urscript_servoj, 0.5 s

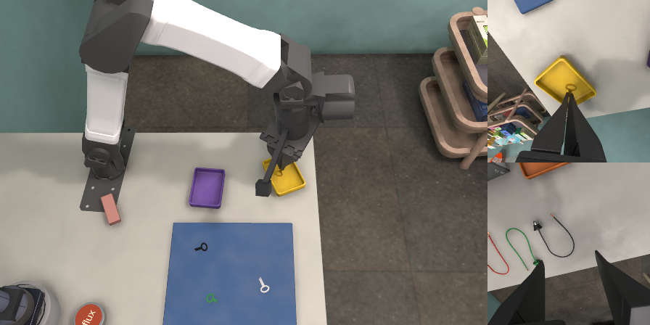R joints 1 24 76 80 91 3, 398 -294 118, 1 -2 -100, 3 100 -2, 75. L joints -3 18 102 55 100 60, 405 309 36, 8 17 -98, -90 44 1, 3. Camera 392 -133 779, -7 51 -86, 100 9 -3
servoj([0.0209, 0.4234, 1.3220, 1.3877, 1.5904, 0.0495]) # right
rq_move(0) # right
servoj([-0.0527, 0.3207, 1.7722, 0.9635, 1.7376, 1.0515]) # left
rq_move(244) # left

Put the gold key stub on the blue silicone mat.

servoj([0.1839, 0.2641, 1.7195, 1.0821, 1.7487, 1.2871]) # left
rq_move(255) # left
